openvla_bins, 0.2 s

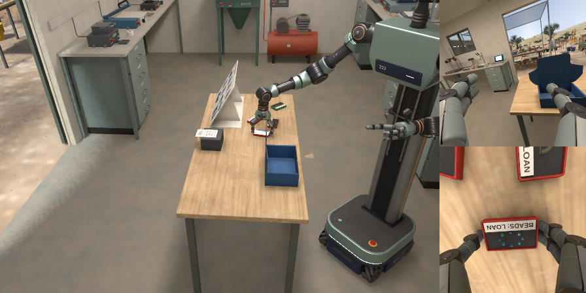R 247 -86 2137, 3 83 56, 94 16 -29, 88, tips 0 -56 145, 12 49 147, -12 49 146. L 639 -60 1491, -99 10 -8, -11 -30 95, 115, tips 0 67 145, 12 -66 146, -12 -66 146. Base. Camera 1955, -4 -83 -56

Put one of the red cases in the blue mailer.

128 128 128 128 128 128 141 128 140 129 128 120 128 128 122 128 128 128 128 128 128 128 235 128 128 128 128 128 128 128 128 128 128 128 128
